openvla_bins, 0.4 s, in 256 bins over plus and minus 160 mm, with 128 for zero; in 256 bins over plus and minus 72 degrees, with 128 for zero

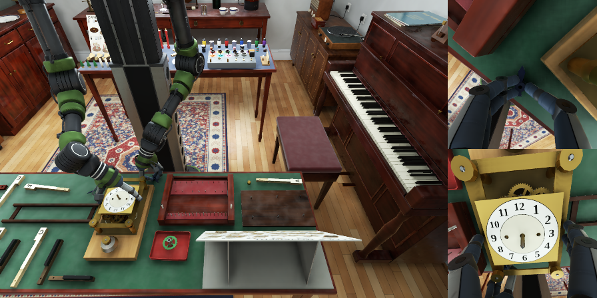R -390 183 883, 1 71 71, -100 1 0, 126, tips 0 -75 146, 12 74 147, -12 73 146. L -316 127 1061, 4 69 72, -77 48 -41, 8, tips 0 12 144, 12 -13 146, -12 -13 146. Base. Camera 1655, -1 -71 -71

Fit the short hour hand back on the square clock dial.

127 109 109 128 128 128 255 128 128 128 128 128 128 128 129 128 128 128 128 128 128 128 0 128 128 128 128 128 128 128 128 128 128 128 128
